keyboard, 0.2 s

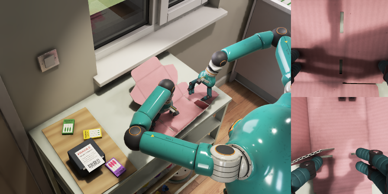R 285 1176 1055, -32 94 -13, -67 -13 73, 50, tips 0 -35 146, 12 33 146, -12 33 146. L 113 1224 937, 0 100 1, -74 0 -68, 121, tips 0 70 146, 12 -69 147, -12 -68 147. Base. Camera 1242, 2 75 66, 100 -2 0

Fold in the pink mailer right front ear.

R> a10 f3 s25 i5 l4 x2 thumb 0 1 -1 L> x15 index 0 1 0
